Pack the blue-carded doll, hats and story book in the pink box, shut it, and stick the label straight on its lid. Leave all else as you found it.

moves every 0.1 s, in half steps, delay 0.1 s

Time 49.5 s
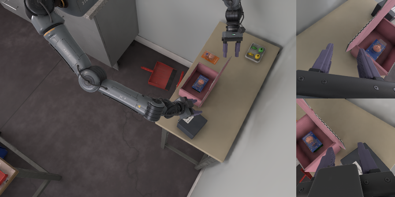C568 R556777348573564526533500406052e439715359 L602777414502564423400500498052e538705500

R517528530498500499464 L477532472498498499464
R501518530 L471522488
R484508528 L469508505500500500500
R479502527 L468502507
R485500524 L472498502500500500497
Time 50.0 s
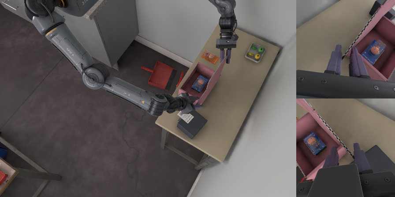C568 R555782355573564525533499406017e435721361 L595782412502564423400501497017e536711508

R494498519 L480498499
hold
hold
R504498501500500500484 L500496494500502500484
R503498503
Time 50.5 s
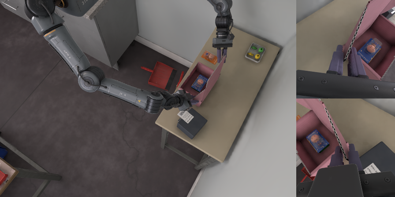C568 R554781357573564525533499406016e433722360 L592782412502565424400500498007e536712511

hold
hold
hold
hold
hold
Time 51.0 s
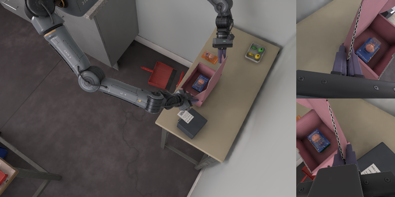C568 R554781357573564525533499406006e433722360 L592781412502565424400501498006e536712510

hold
R500500503500510500500 L496502499497490500500
R501500508500520500500 L491502498497480500500
R497504516502528501500 L486502498500472500500
R497502516501532498500 L484502497500468500500
R499498517501534498500 L485500495497466500500
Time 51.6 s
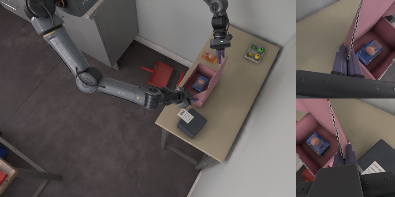C568 R554782359576564511514500401006e427730363 L590782411517565426402501478006e532718520

R500498518500536500500 L484500494499464502500
R503500518500536500500 L485500493500464500500e473532516
R504500517501534498500 L485500493500466500500
R504500517501534498500 L485500490498466499500
R506498518500536500500 L485500490498464499500
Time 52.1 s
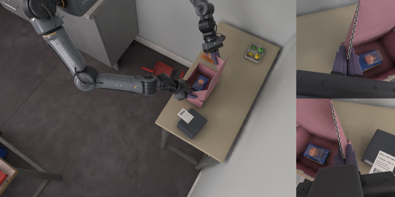C568 R554782363575564485480500402006e423737370 L586781410541564435415501447006e526726524

R506500518498536499500 L485500490497464500500
R506500518498534496500 L486502488498466499500
R506502518498534496500 L486504488497466497500
R506502518498534496500 L486504488495466496500
R504504517495532490500 L485506490494468492500
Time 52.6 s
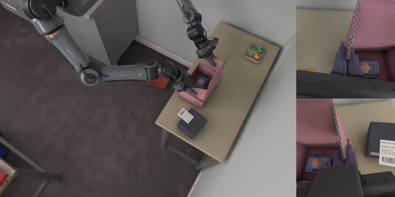C568 R555782368567562460449500414006e429739378 L583782407561562451438500422006e521732519

R501508517492528485500 L485508493489472488500
R495514515487518478500 L484514497484484481500
R492516512484506473500 L486518504482494474500
R489518509479498472500 L488520508481502470500
R488520505478494473500 L489522509482506469500
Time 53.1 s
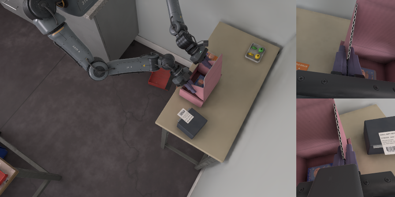C568 R554785371572541444438502422006e433739383 L580785407577542453449498414006e519735516

R489520504478490473500 L491520511485510469500
R489518501478486476500 L494518510488512471500
R490514502482488484500 L495516509491512477500
R493510499485490490500 L498512506494510482500
R497506500492494494500 L500506503498506490500
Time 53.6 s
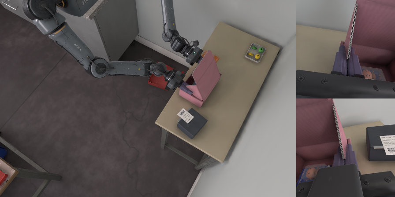C568 R551789371582518446445498416006e432741387 L578789410579518442441501419006e515738514

hold
hold
L500500500
hold
L500500500500500500516
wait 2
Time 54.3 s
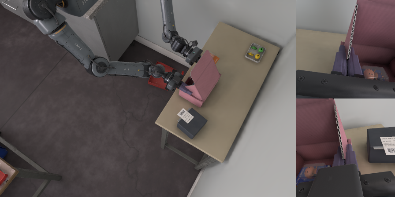C568 R551790371583516447446498416006e432742387 L578790410579516441439502420007e515738514

hold
hold
hold
L488498508
L468494522
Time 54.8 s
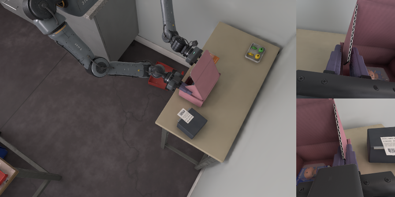C568 R551790371583516447447498415006e431742387 L576789411579516441439503420022e515738515

L456484539496498507528
L456464549489496525500
L473442550482490540500
R502500501 L491426545478486547500
L505418531477484549500
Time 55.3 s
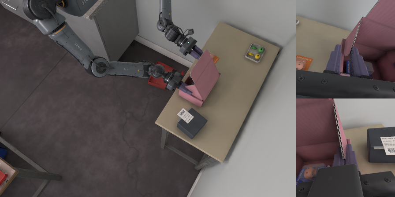C568 R551790371583516447447498415006e432742387 L569775424576532444450473417022e518732535

L511414518477482549500
L515416505478480547500
L518424492481480544500
L518430482483480541500
L516432475485478539500
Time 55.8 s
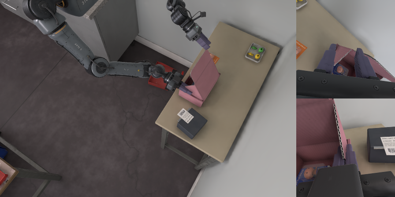C568 R551790371583516447447498415006e431742387 L573756423569551449480445419050e521727540

L519434472485476539500
L517440462486472541500e465566362
L511444447486468544500e469546321
L500464429485466542500e463522316
L482496416486464544500e461502343
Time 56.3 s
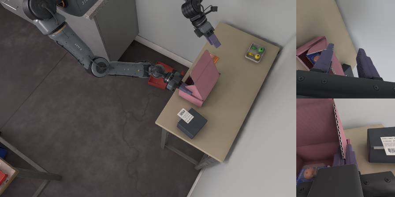C568 R551790371584516447447498415006e431742387 L576740410559569458526435429050e512740503

L469520413489462543500e471486377
L465528415490460539500e483476406
L470528430494466532500
L476522448496474523500
L486512470497484513500
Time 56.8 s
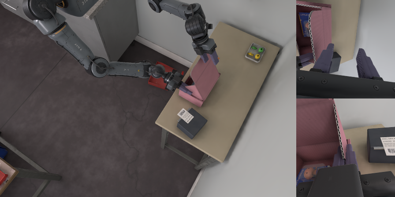C568 R551790371584516447447498415006e432742387 L568747390545584469567446449050e507734479

L493504489
L498500499
L500500500500500500500
hold
hold
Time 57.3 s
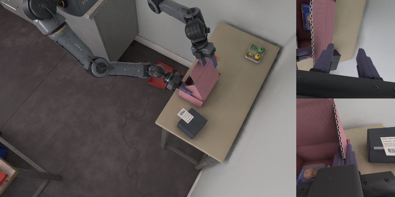C568 R551790371584516447447498415006e431742387 L567747389544585470570447452050e507734477

L491506508
L477514517500498500500
L469524524
L469530524
L476538519
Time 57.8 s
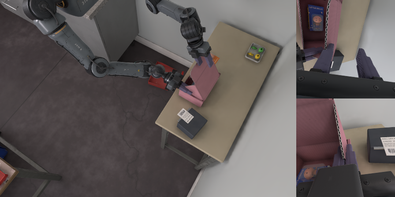C568 R551790371584515447447498415006e432742387 L562752393544585470570447453049e503739482

L481548516
L489554509
L499556502
L510554495
L516550490
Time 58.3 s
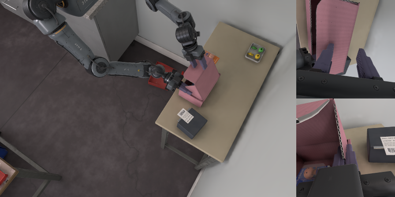C568 R551790371583516447447498415006e432742387 L560766394543585470570447452050e504741489

L520542488
L522532487
L510512495
L492488506
L484476513
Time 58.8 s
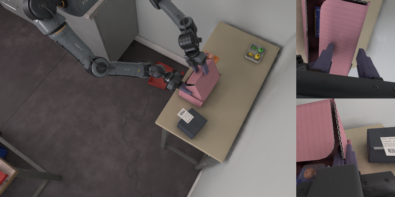C568 R551790371583516447446498416006e432742387 L561769393544585470570447452050e507740490

L484472513
L488480508
hold
L500498500
hold
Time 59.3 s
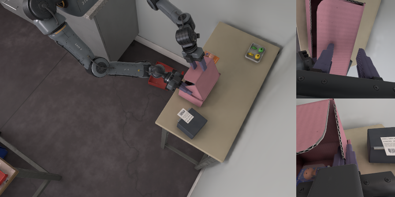C568 R551790371583516447447498415006e432742387 L559765395544585470570447452050e504741490

L500500500
hold
R497500500500500500516
hold
R500500500
R500500500
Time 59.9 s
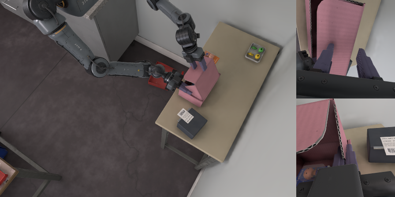C568 R551790371583516447447498415022e431742387 L559765395544585470570447452050e504741490

hold
hold
R495500503e501496493
R477496515
R458492525
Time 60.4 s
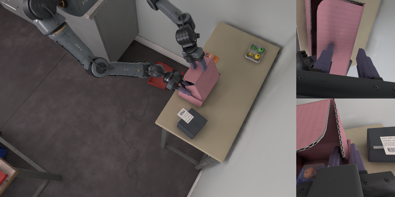C568 R549789372583516447447498415022e430742385 L560765395544585470570447452050e504741490

R445492534
R443492527500498500500
R459500496505488504500
R479508466509482505500e459480428
R509508455506486502500
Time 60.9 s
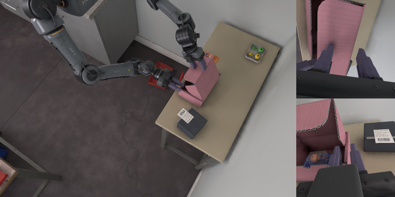C568 R537789374587520454453500412022e418742373 L559765395544585470570447452050e504741490

R531510466
R531516485502498501500
R517520496
R506522500
R503520503
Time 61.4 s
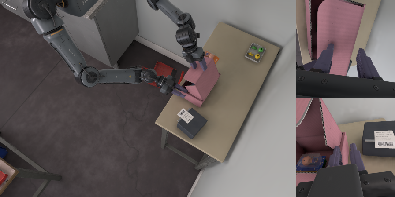C568 R543792369588520457456501410022e421741374 L559765395544585470570447452050e504741490

R500520503
hold
hold
L501520498
L505540497
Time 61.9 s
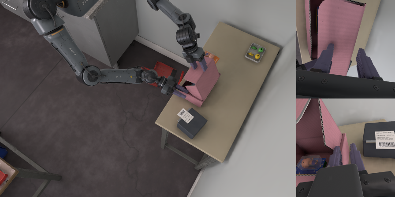C568 R544792369588518457456502410022e422741376 L560766394544585470570447452050e505741490

R492520506 L504548498
L503548500
L496550505
L491550508
L485550511498500499500
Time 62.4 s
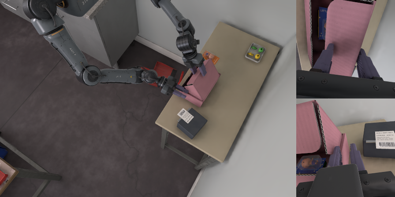C568 R544792369588518457456502410022e422741376 L560780394544585470570447453051e508740494

L485548511498500496500
L484544513
L483538514498500499497
L476526519
L469516524502500501500
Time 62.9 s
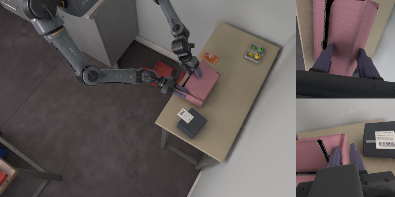C568 R544792369588518457456502410022e422741376 L555789397546583468569444453050e509742501

L466518524505500504500
L469524521503500505500
L477532515
L488536508
L495534506
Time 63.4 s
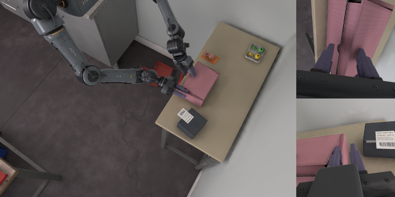C568 R544792369588518457456502410022e422741376 L550796401544584470570446453049e507744505

L496526505
L497522503
L497518503
L497510503
hold
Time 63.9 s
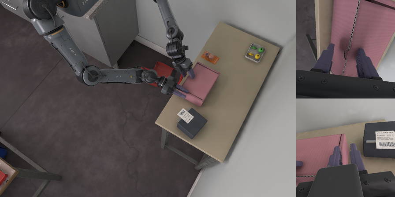C568 R544792369588518457456502410022e422741376 L550800401544584470570446453049e507743505

hold
L499478502
R489516507 L502454501502500501460
R482498511 L524440497503500503460
R473480513496498507497 L549440495503500505460
R473466504481498510500e484484463 L573450491505500507460
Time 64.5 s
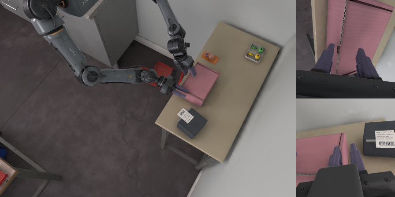C568 R541792371588520457456501410022e419741373 L554790401543586471571448452035e506743501

R477468490463496516500e496480465 L587464488505500507472
R478482479452496519500e499482473 L591470486505500507500
R478494473449496520500e501484480 L586472489503500505500
R482502472451496521500 L569478493503500505500
R482506469449496522500 L551484496
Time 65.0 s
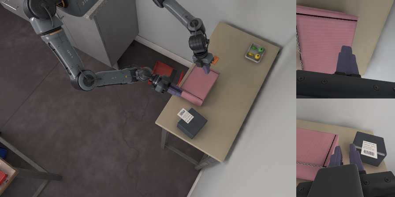C568 R535786366587517453462460416019e419736366 L577780398537589474574455450000e514733487

R482508469449496522500 L525492495
R483512470449498522500 L506498500500498500500
R487516473451498524500e514494502 L499502502
R487518476451498524500e516494503
R491520474451500524500e516498509
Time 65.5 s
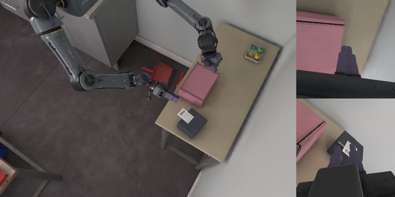C568 R531789358585513448479419446019e421734365 L582779397536590475574456450000e515731485

R491524477452500525500
R490526481452500525500
R492526482455500525500
R495522485463500521500
R495516488474502515500
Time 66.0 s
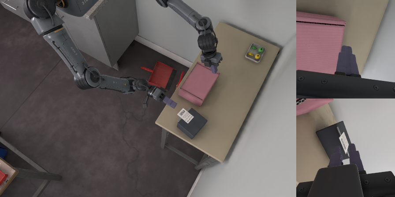C568 R528795352582508444501401487019e425736369 L582779397536590475574456450000e515731485

R497508495486502507500
hold
hold
R501500498
hold
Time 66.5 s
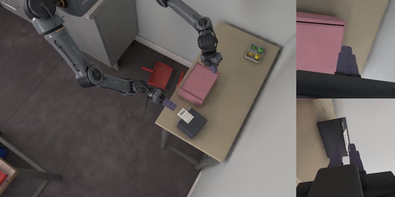C568 R528797351581507442505400496019e425737371 L582779397536590475574456450000e515731485

R503500500
R512502492
R524502484
R530502481
R527502481
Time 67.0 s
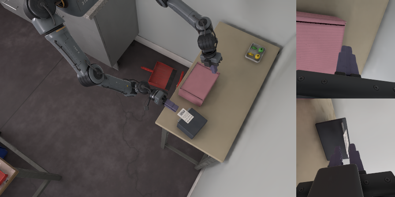C568 R532797348581506442505400496019e428737373 L582779397536590475574456450000e515731485

R523502483
R520502486
R512502492
hold
R500500500
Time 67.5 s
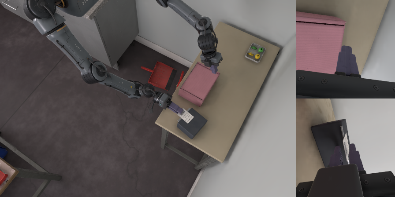C568 R537798345581507442505400496019e430737376 L582779397536590475574456450000e515731485

R498500499499498502481
hold
R500500500500500500500
hold
hold
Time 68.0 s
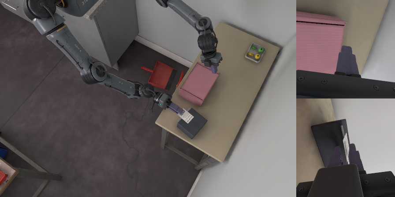C568 R536798345582507443506400496005e430737375 L582779397536590475574456450000e515731485

hold
hold
hold
R499490502e500488482
R495478503e496480465
R491466508e490476457
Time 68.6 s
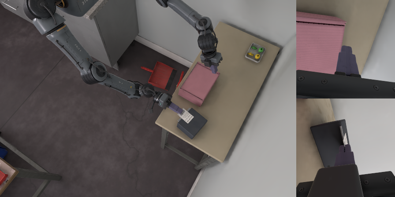C568 R536795346582507443505400496000e430735372 L582779397536590475574456450000e515731485

R488458514502500501500e488470453
R500446521503496505500e489464448
R515442534505494507500e495462454
R530462557506492508500e511476481
R542488578506492508500e525492511
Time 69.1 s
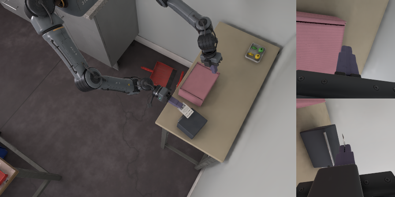C568 R538782354583513446511401493000e429727361 L582779397536590475574456450000e515731485

R548502588506492508500e532502530
R548508588508492509500e533506536
R547510587508492509500e531506537
R545510586508492509500e532506540
R545508586508492509500e532506543
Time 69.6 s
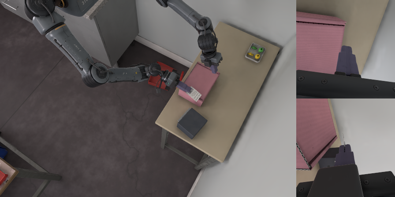C568 R550784376585523453519403487000e438728371 L582779397536590475574456450000e515731485

R543508582506492508500
R535508567505494507500
R525506548505496507500
R513502524
hold
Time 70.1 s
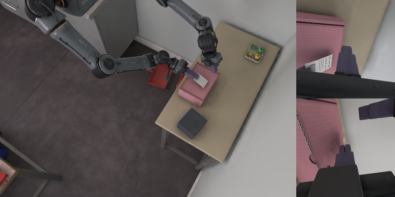C568 R560786394586531459526405483000e443729380 L582779397536590475574456450000e515731485

R498500499500498500500
hold
hold
R500514500 L485514484
R500528500 L468530467
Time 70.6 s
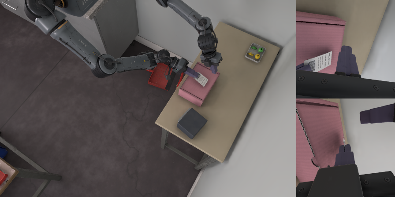C568 R560786394586531460526405484000e443730381 L581779397536590475575456450000e515731484

R496530502 L457542455
R493524502 L458544456500498500500
L469544468
R500504500 L483542483
L492534494
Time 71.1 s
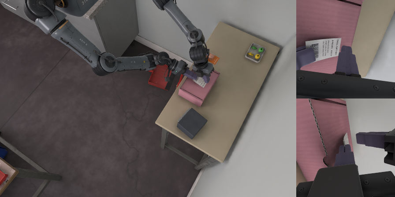C568 R559792394586531460526405484000e443732384 L572791387536590476575456451000e512730479

L498524499
L502514501
hold
hold
R499500502500500500514
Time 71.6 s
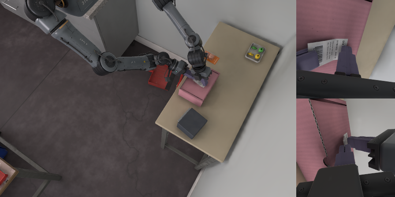C568 R559792394586531460526405484000e443732384 L571795386536590475575456450000e512730478

hold
hold
hold
hold
hold
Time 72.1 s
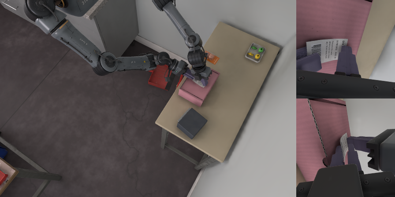C568 R559792394586530460526405484014e443732384 L571795386536590475575456450000e512730478

R495500503
R482496508
R466490513 L499504502
R451480508e484490457
R440472499 L497502503
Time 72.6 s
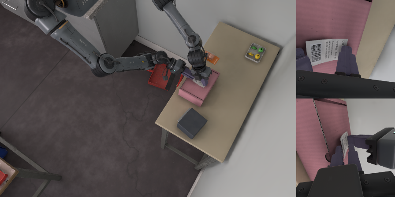C568 R554790396586531460526405484014e440731378 L571795386537590475575456451000e512730478

R433464490 L492490506
R427462487 L484478513
R437466488 L477486515
R454474489 L473504516
R477486493 L482518511
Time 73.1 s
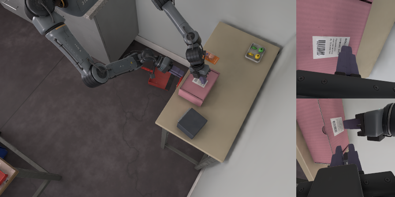C568 R536781394586531460527405483014e434726365 L567792389537590475575456451000e510735483

L495522506
R501498498 L502514501
L500504500
L493490505
L487478510
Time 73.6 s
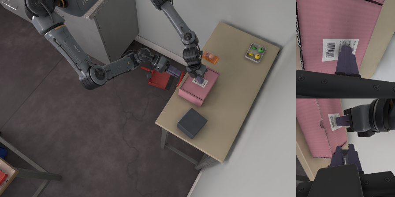C568 R534780393586531460526405484014e433726364 L566795390537590475575456451000e509736485

L477486515
L473504516
L481518513
L493522505
L500514500
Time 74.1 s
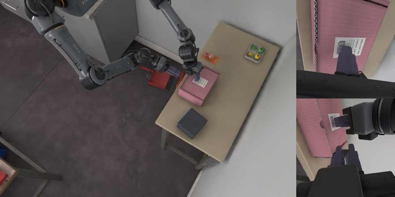C568 R534780393586531460526405484014e433726364 L560795393537590475575456451000e507739489

L500506500
hold
hold
R481496497500500500540 L499480502500500500540
R458490493500500500540 L497456510500500500540
R438488489500500500540 L491444535500500500540
